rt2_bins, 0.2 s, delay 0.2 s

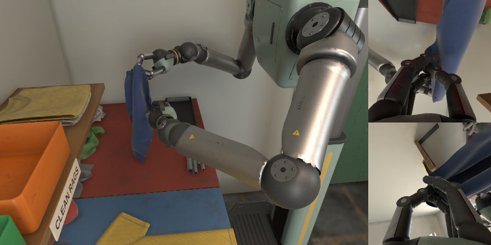R 553 -84 1153, 83 55 -5, -34 43 -84, 0, tips 0 0 141, 23 -4 142, 0 12 148, -23 -3 143. L 491 -13 1026, 20 -95 -23, 98 21 0, 0, tips 0 0 143, 23 7 142, 0 -11 149, -23 6 143. Base. Camera 444 830 1511, -5 -84 -54, -100 7 -3

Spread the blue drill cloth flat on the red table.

0 128 128 128 133 131 129 255 128 128 128 128 128 128 128 128 128 128 128 128 130 130 131 126 127 130 255 128 128 128 128 128 128 128 128 128 128 128 128 128 128 128
